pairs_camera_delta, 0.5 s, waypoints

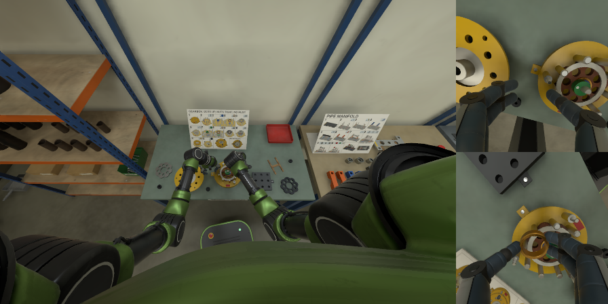R 64 101 982, -1 50 87, -56 72 -42, 34, tips 0 -24 144, 12 27 146, -12 27 146. L -110 119 971, -3 50 86, 98 -16 12, 43, tips 0 30 145, 12 -29 147, -12 -29 147. Base. Head -11 60. Camera 1828, 0 -50 -87

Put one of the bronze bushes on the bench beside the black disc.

R: position x=+158 y=-7 z=+8 rotation rx=-0.5 ry=+4.4 rz=+7.7 grip=-15 thumb thumb_x=+0 thumb_y=+31 thumb_z=-15 index index_x=+0 index_y=-30 index_z=-12 middle middle_x=+0 middle_y=-31 middle_z=-12 | L: position x=+107 y=-8 z=+17 rotation rx=+0.6 ry=-2.8 rz=-7.8 grip=-1 thumb thumb_x=+0 thumb_y=+0 thumb_z=+0 index index_x=+0 index_y=-1 index_z=+0 middle middle_x=+0 middle_y=-1 middle_z=+0 | base forward=+0 left=+0 turn_left=+0.0
